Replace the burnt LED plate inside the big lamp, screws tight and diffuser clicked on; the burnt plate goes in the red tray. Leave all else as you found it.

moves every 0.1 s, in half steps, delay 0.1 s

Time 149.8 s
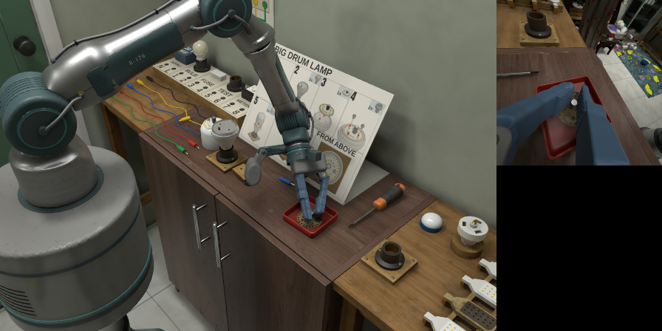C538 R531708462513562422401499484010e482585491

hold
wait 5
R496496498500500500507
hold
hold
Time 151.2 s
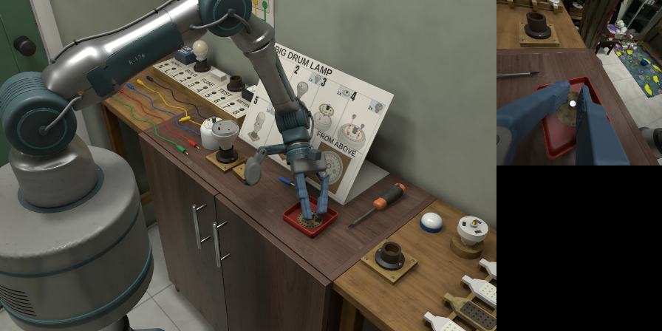C538 R531707462512562422401499484017e482585491

R496480500
R496464502
R492444508500498500500
R483424519500494500500
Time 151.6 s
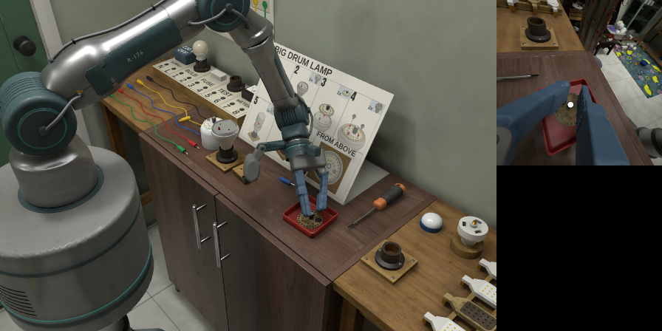C538 R531703462513562423401499484017e480581491

R474410533498492500500
R463402550498490498500
R455402562498486498503
R446406569498484500500
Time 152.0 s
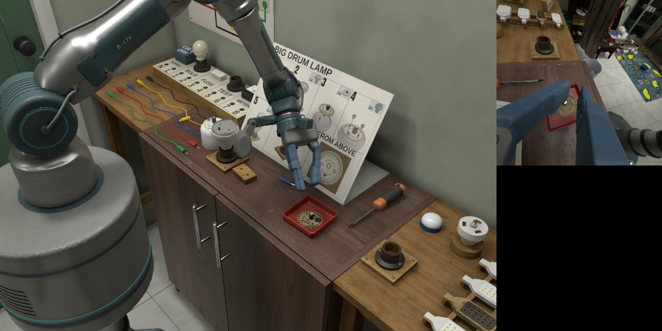C538 R526686469517562423403500478017e471566492

R442414575498484500511
R438424581498482500500
R435434587498480500509
R431444591498480500500
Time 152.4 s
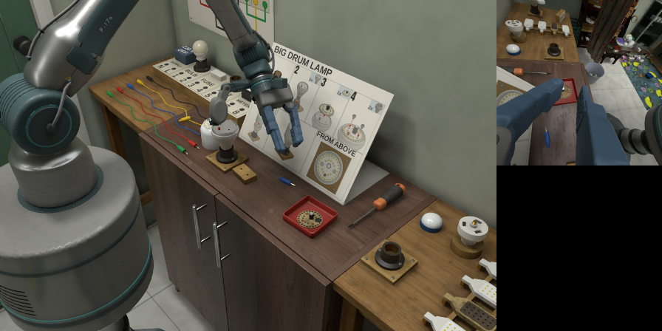C538 R513667487529561426407500463032e451549499

R429456594500480500509
R427470596498478500500
R425484598498478500509
R425502600498478500500
